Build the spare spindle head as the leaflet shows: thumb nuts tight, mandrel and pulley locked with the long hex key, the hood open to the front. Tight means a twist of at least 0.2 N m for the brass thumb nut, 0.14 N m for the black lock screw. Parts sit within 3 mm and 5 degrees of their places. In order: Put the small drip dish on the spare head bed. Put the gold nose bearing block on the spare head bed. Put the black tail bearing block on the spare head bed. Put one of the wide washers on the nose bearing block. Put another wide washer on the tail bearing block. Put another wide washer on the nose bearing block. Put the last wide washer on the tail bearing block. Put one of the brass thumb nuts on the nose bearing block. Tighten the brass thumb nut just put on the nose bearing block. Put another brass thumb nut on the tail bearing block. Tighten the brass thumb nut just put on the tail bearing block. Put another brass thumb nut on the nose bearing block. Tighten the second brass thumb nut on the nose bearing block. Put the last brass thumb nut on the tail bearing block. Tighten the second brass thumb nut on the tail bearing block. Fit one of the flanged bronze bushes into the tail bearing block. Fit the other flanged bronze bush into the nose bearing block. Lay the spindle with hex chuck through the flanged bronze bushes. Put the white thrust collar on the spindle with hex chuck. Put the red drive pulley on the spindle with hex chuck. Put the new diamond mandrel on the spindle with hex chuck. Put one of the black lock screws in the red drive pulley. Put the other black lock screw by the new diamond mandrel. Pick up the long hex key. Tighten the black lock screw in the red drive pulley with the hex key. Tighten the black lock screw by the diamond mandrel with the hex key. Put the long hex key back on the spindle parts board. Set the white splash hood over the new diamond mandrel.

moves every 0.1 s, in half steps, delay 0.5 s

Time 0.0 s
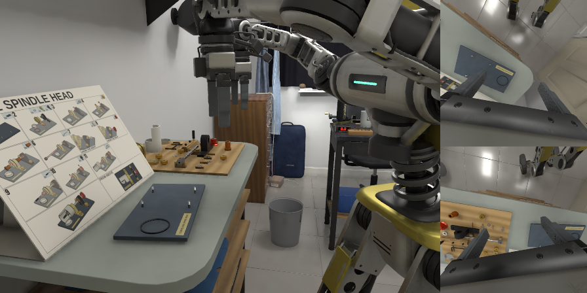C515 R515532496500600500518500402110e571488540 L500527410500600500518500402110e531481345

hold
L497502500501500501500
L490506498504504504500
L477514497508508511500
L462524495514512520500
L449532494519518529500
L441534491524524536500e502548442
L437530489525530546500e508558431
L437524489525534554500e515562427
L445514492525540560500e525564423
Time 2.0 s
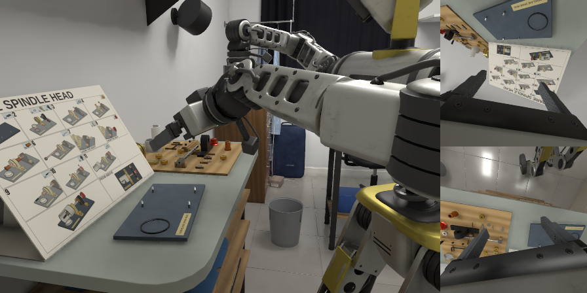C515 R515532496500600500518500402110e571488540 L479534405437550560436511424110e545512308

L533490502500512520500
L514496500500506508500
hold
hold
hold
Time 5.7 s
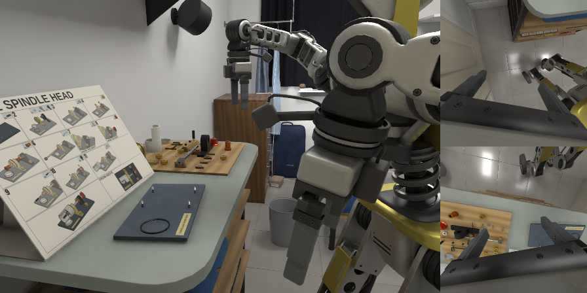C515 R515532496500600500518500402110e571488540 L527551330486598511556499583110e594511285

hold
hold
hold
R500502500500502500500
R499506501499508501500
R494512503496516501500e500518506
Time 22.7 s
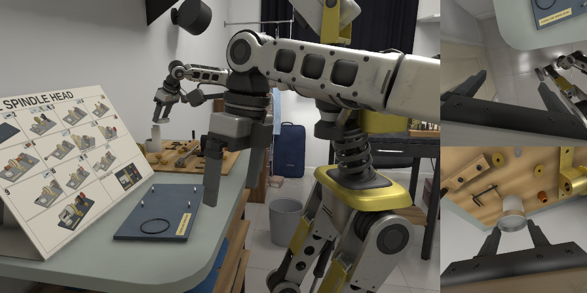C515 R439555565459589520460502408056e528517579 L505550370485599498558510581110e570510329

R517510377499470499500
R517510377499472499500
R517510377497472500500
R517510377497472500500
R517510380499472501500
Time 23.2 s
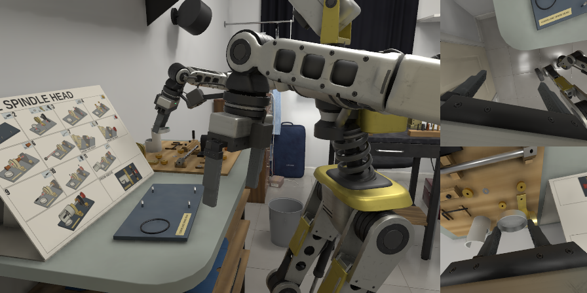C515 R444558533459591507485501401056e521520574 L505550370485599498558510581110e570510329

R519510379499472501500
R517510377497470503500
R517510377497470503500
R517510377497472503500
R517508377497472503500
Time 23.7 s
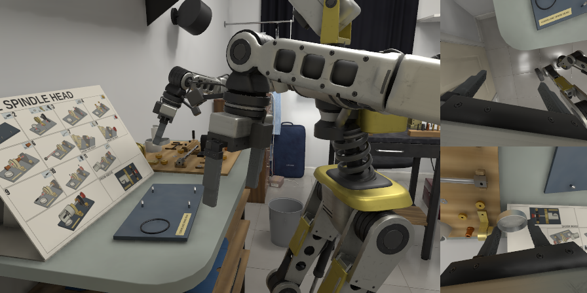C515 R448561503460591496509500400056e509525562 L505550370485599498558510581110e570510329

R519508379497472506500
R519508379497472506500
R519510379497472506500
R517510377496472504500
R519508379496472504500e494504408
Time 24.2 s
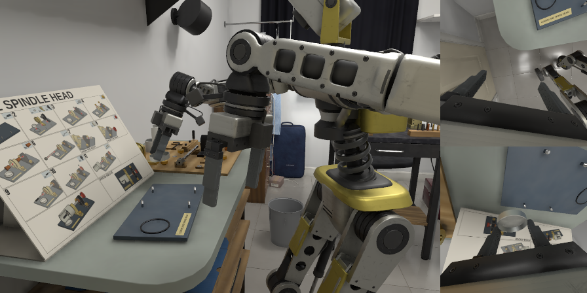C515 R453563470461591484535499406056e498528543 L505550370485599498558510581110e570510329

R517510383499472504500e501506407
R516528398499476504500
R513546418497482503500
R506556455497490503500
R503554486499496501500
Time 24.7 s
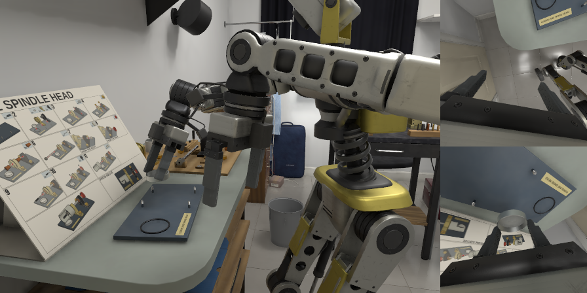C515 R458566434463588471560499420056e492529520 L505550370485599498558510581110e570510329

R500534503
hold
hold
hold
hold
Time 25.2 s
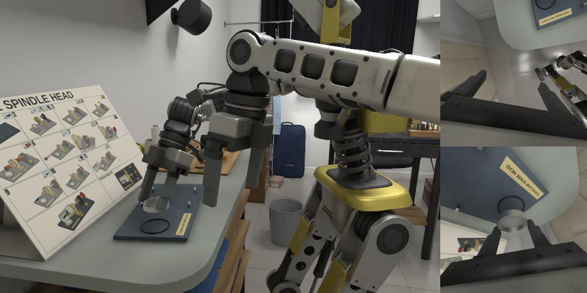C515 R462575410467587463574500433056e494533501 L505550370485599498558510581110e570510329

hold
hold
R500500500
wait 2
R500502500
R499506499
R500510497501500499500
R500512497
R500512500
R500510500
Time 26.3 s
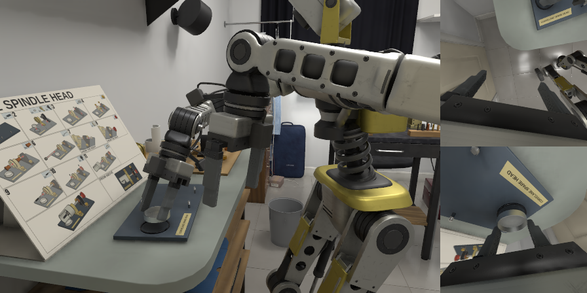C515 R462579410467587463574500433056e495535501 L505550370485599498558510581110e570510329

R500508500
R500506500
R500506500
hold
R500504500
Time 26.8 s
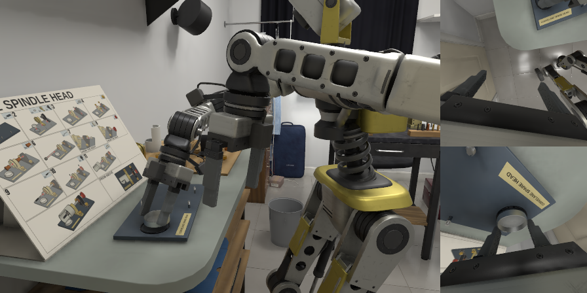C515 R461582410467587463574500433056e495535500 L505550370485599498558510581110e570510329

hold
hold
R503502500
R504502501
hold
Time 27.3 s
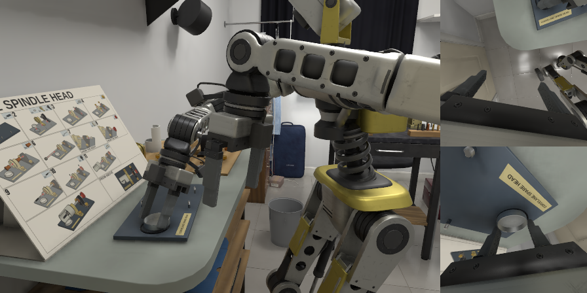C515 R461584410467587463574500433056e496536500 L505550370485599498558510581110e570510329

R500502503
R500502503
hold
hold
R500502500500500500516
hold
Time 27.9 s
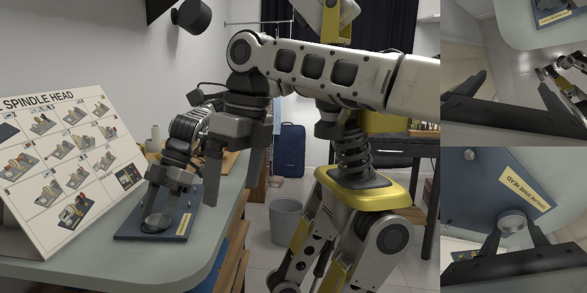C515 R462584410467587463574500433056e496536501 L505550370485599498558510581110e570510329

hold
hold
R500494503
R510474516499502499500
R521454533499508496500
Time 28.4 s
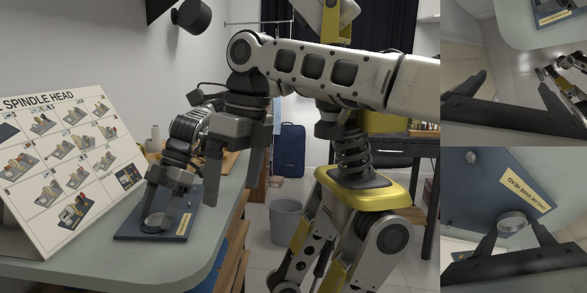C515 R462584410467587463574500433072e496536501 L505550370485599498558510581110e570510329

R530456566493526487500e495504561
R535472597489544477500
R538484614486554472500
R538488617484558469488
R532490619484562469500
R525490621485566467500e537520601
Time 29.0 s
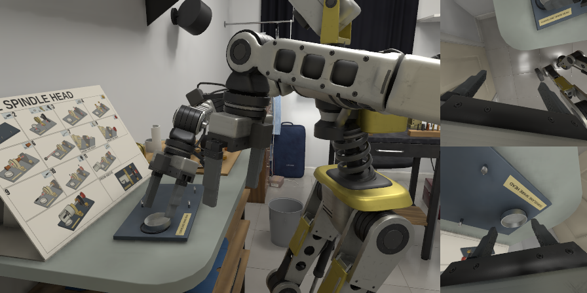C515 R465577415467587464571497430072e494535505 L505550370485599498558510581110e570510329

R514490620486568466500e542516595
R502490620486568466500
R490490610486566469500
R482490599488562470500
R472490589491558473500
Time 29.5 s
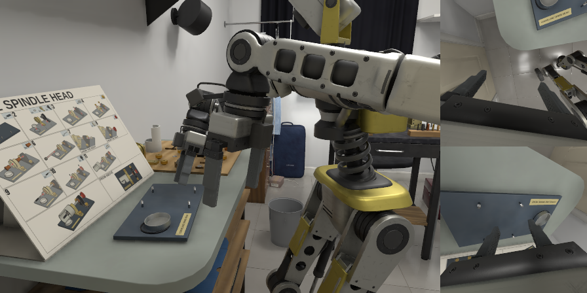C515 R474573445472590466523472407060e498540531 L505550370485599498558510581110e570510329

R463490586493556476500
R451490590492558474500
R439490598493560473500
R431490598495560474500
R425490595495558477500
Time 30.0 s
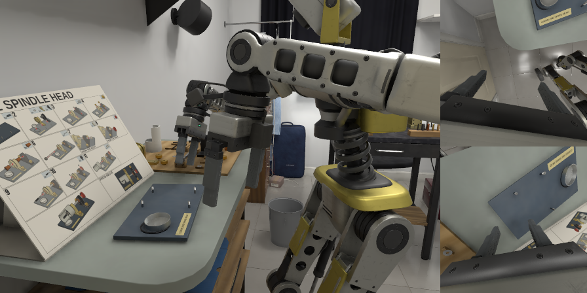C515 R473570474480593469459463417060e509541553 L505550370485599498558510581110e570510329

R422490592496554479500
R417490589497552480500
R415490585497550480500
R415492582497548483500
R421492577499544484500
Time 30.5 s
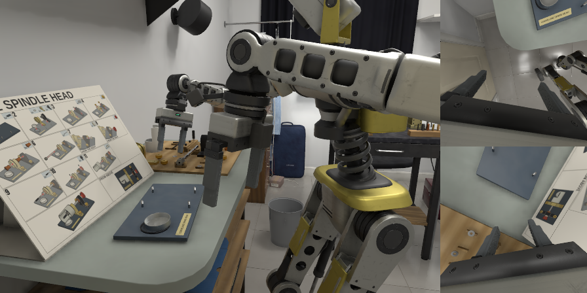C515 R457567499486595472415474454060e514536563 L505550370485599498558510581110e570510329

R428492570499540484500
R441502554500532489500
R460518533502522493500
R476522518501512496500
R489512505
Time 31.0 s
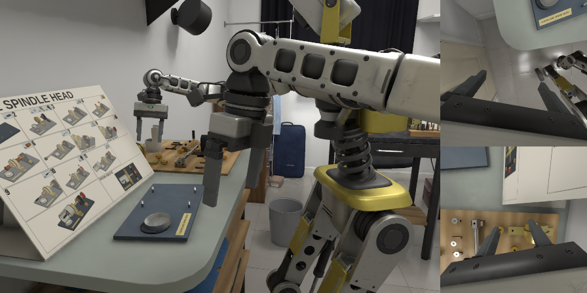C515 R436565522492596474400491500060e508530558 L505550370485599498558510581110e570510329

hold
R500500500501500501500
hold
hold
hold
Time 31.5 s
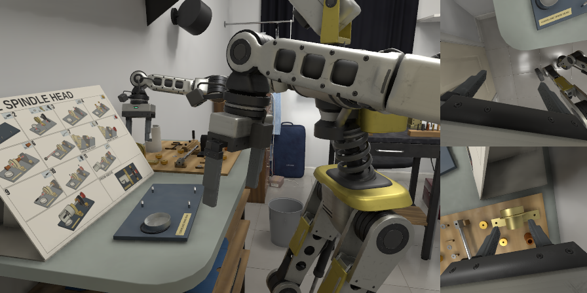C515 R424567533495596474402501522060e499523548 L505550370485599498558510581110e570510329

hold
R500520497
R500540494
R499550493
R499546493
R500536494
R500524497
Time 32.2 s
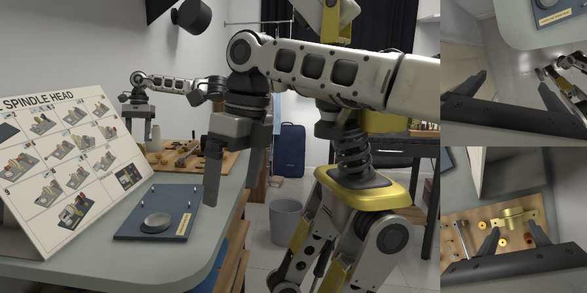C515 R424567533494597475402500522060e499523547 L505550370485599498558510581110e570510329

R499512499
hold
hold
R500500500500500500460
R500500500500500500460
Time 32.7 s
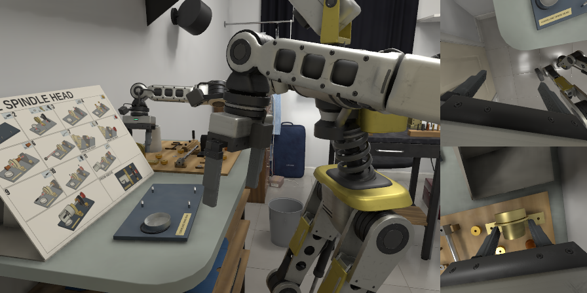C515 R424578532494597475402500522060e499528546 L505550370485599498558510581110e570510329

R500500500500500500460
R500500500500500500490
R500500500500500500490
R500500500500500500490
hold
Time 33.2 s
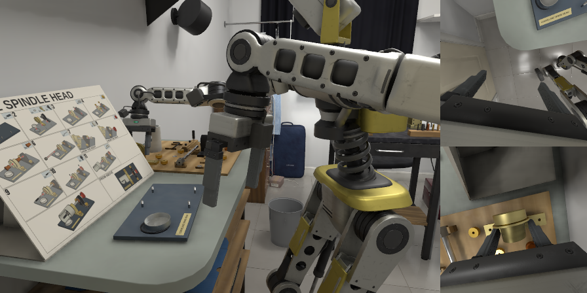C515 R424580531494597475402500522045e499528545 L505550370485599498558510581110e570510329

hold
R513476493
R530452485
R551434472499498501500
R571434461499496501500e541500563
R583436450500496500500e542496557
R587440443499496499500
R576448443499496499500
R560460447
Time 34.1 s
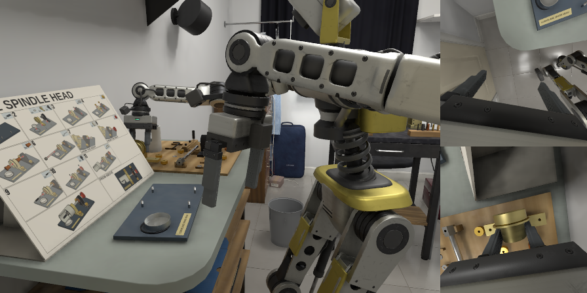C515 R427575530494597475402500522044e502529550 L505550370485599498558510581110e570510329

R552466444499496499500
R549470439
R548474429500496500500
R545480423500496500500
R538486424
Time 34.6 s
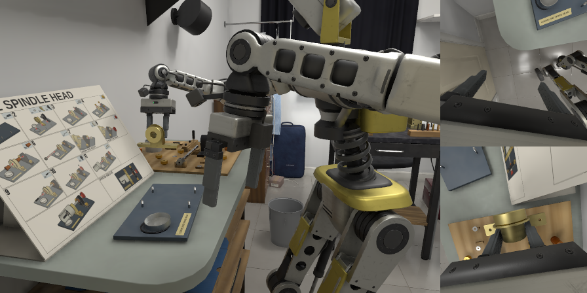C515 R447560517495597475402499519044e511528563 L505550370485599498558510581110e570510329

R529490430497498500500
R524498421497496500500
R523504406500496500500e465496453
R518508407500496500500e465492450
R511508422e474498456
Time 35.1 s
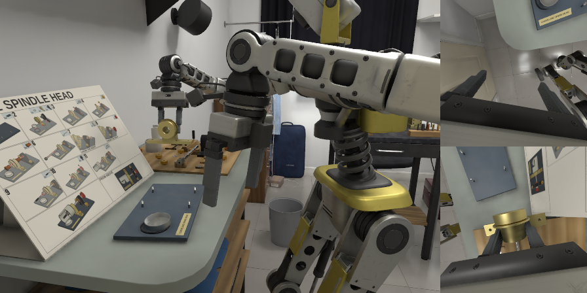C515 R460553500496597475401500516044e509529561 L505550370485599498558510581110e570510329

R505514422497498500500
R501522410499496501500
R499530395500496500500
R493534390500496500500
R490538390
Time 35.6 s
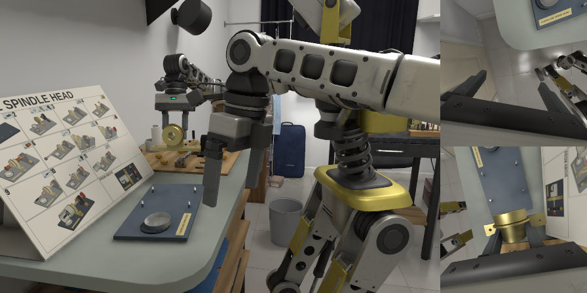C515 R467554478497597475401500513044e501529549 L505550370485599498558510581110e570510329

R487540392499498501500
R489540419499498501500
R494540453
R497528483
hold
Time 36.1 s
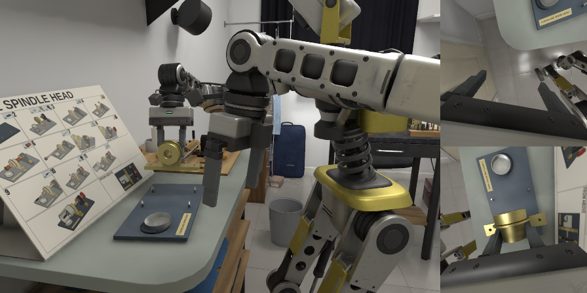C515 R467561453498597475400500510044e494531530 L505550370485599498558510581110e570510329

hold
hold
hold
hold
hold
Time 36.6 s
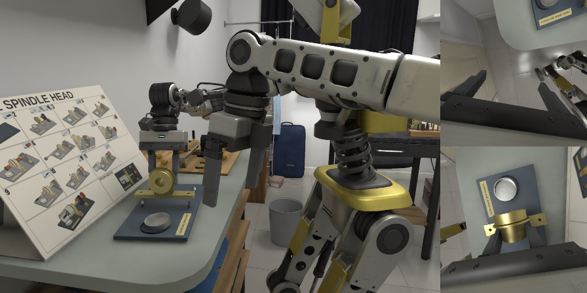C515 R465571435498597475400500509044e493533514 L505550370485599498558510581110e570510329

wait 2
R500500500
R501504501499500499500
R501508501
R501506501
R500506500
R500504500
R500502500
R500502500
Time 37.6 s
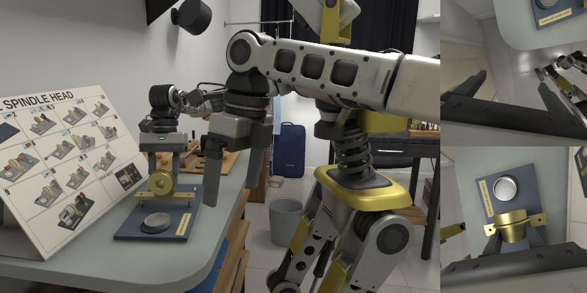C515 R465572435498597474400500509044e494534514 L505550370485599498558510581110e570510329

R500504500
R500506500
R501506501
R501508501
R500508500
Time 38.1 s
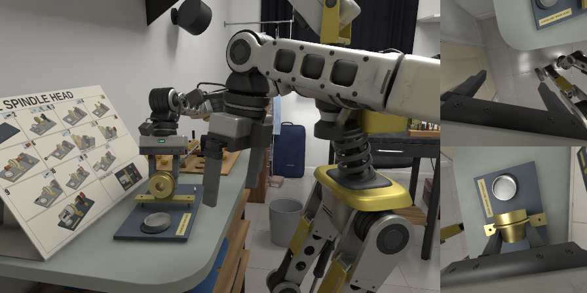C515 R465574435498596474400500509044e494535514 L505550370485599498558510581110e570510329

R500508500
R500506500
R500506500
R500506500
hold
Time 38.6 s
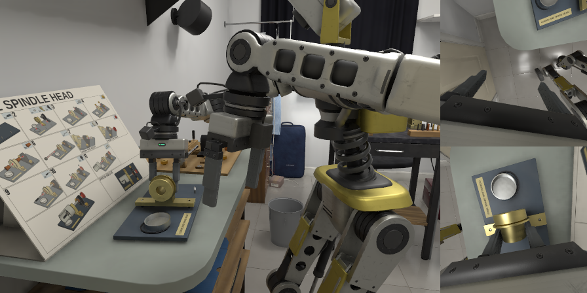C515 R465576435498597474400500508044e494536515 L505550370485599498558510581110e570510329

hold
R501500501
R503498503
hold
hold
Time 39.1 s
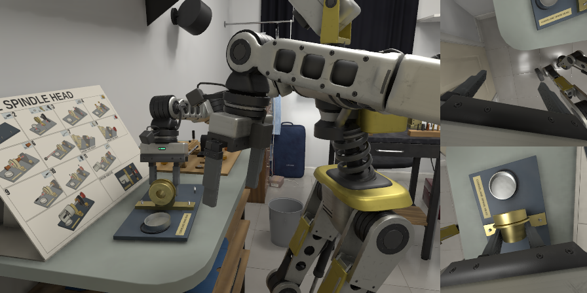C515 R465579435498596474400500509044e495537515 L505550370485599498558510581110e570510329

R501502501500500500516
hold
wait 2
R500494503
R501470513500502500500
R502448531501506499500
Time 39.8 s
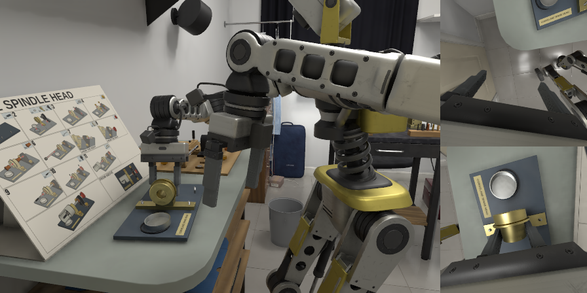C515 R465579435498596473400500508060e495537515 L505550370485599498558510581110e570510329

R507454571503522494500
R514472606506538492500
R518488625507546490500e525512598
R519494626506548489500e532510597
R519496626506550489500
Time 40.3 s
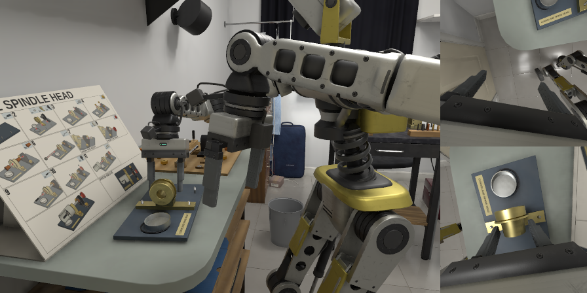C515 R465575437498596474400500509060e494536516 L505550370485599498558510581110e570510329

R518496628506550489500
R519496629509548489500
R519496629509548489500
R519494626507548490500
R519494626506550492500
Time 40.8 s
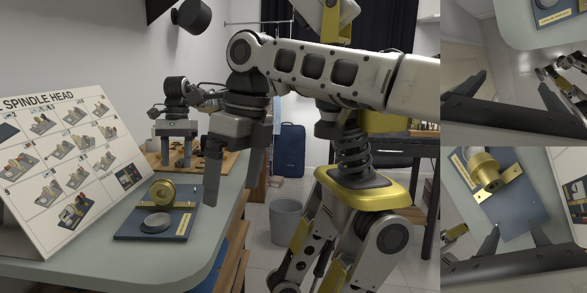C515 R469569466497598479411506544060e499536538 L505550370485599498558510581110e570510329

R519494626507550493500
R519494626507548493500
R519494626509548494500
R518494628507548496500
R518494628507548496500
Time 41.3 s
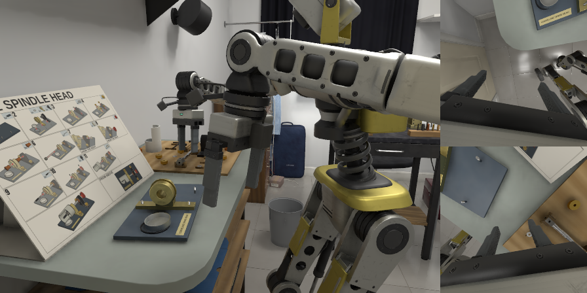C515 R474567500497599486440509579060e513532563 L505550370485599498558510581110e570510329

R519494626507550496500
R518494625507550496500
R517496618507546496500
R513510588506532497500
R508522551504520499500
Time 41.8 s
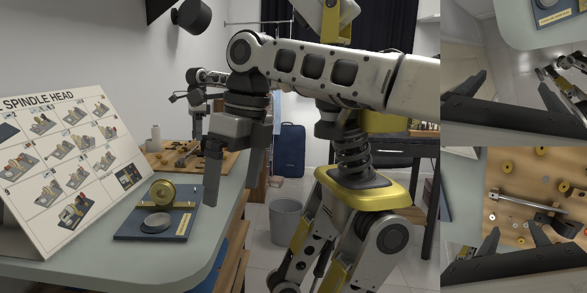C515 R479565534498600493481506598060e534521581 L505550370485599498558510581110e570510329

R504518521
R501508507
hold
hold
hold
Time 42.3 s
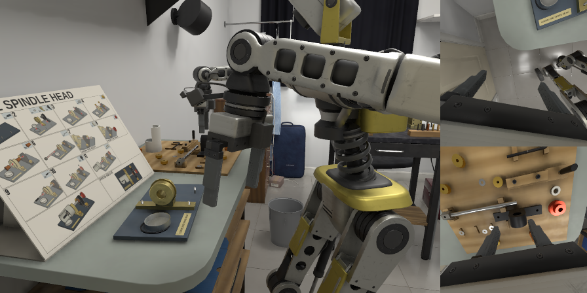C515 R484566562499600499520501598060e551508587 L505550370485599498558510581110e570510329

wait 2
R501520496
R501540496
R501548496
R500546500
R500538500
R500524500
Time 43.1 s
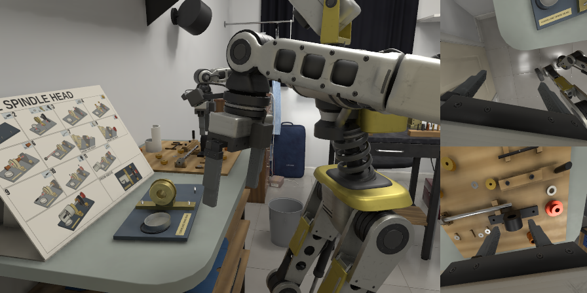C515 R484568564499600500522500598060e552507587 L505550370485599498558510581110e570510329

R500512500
hold
hold
R500498500500500500460
R500498500500500500460
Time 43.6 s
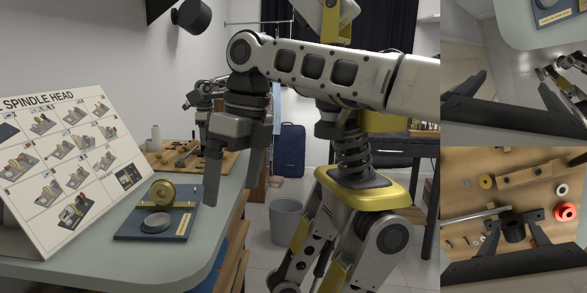C515 R484579563500600500522500598060e551509587 L505550370485599498558510581110e570510329

R500500500500500500460
R500500500500500500490
R500500500500500500490
R500500500500500500490
hold
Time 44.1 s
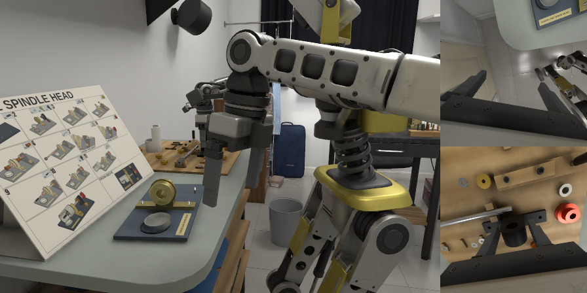C515 R484580563500600500522500598054e551510587 L505550370485599498558510581110e570510329

hold
R503480480500492500500
R506462455500480500500
R513458421500464500500
R517464394500452500500
R517468380500446500500
R516470379499446499500
R512470377499446499500e420552466
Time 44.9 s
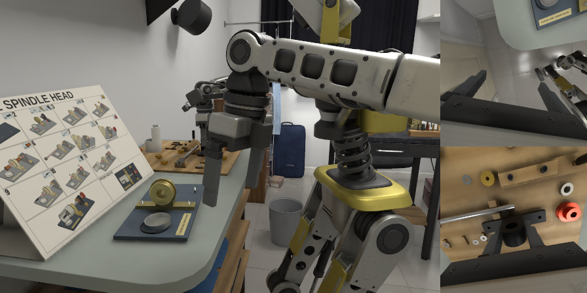C515 R485578561500600500518500598044e551510587 L505550370485599498558510581110e570510329

R506470377500444500500
R496470378500444500500
R488470378499444499500e392526423
R478470379499444499500e394486419
R469470382499444501500e402456416
